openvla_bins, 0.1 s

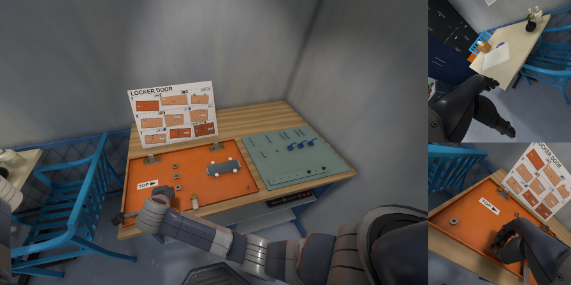R -197 245 631, 0 68 73, -26 -71 66, 5, tips 15 36 124, 24 58 125, 6 54 124, -10 43 56, -22 42 51. L -607 391 241, 0 69 73, 97 18 -17, 96, tips 15 12 123, 21 -106 124, 4 -106 125, -13 -107 122, -28 -104 102. Base. Camera 667, 0 -68 -73

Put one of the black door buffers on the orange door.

128 129 129 128 128 128 0 128 127 128 128 128 128 128 128 128 128 128 128 128 128 128 128 128 128 128 128 128 255 128 128 128 128 128 128 128 128 128 128 128 128 128 128 128 128 128 128
